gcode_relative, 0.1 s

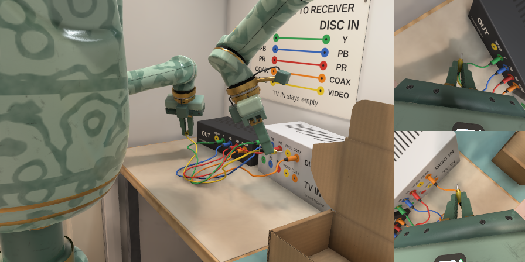R 451 -146 145, 26 -33 -91, -77 -64 1, 10. L 543 222 84, 28 20 -94, 57 -82 -1, 10. Base. Camera -150 -567 384, 65 70 -28, 73 -68 1

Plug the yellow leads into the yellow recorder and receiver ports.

T1 G91 G1 X17.2 Y8.9 Z-0.4 A-0.1 B0.1 C6.1 S0.3
T2 G91 G1 X10.1 Y-4.6 Z0.1 A-0.1 B-0.2 C-6.6 S0.0
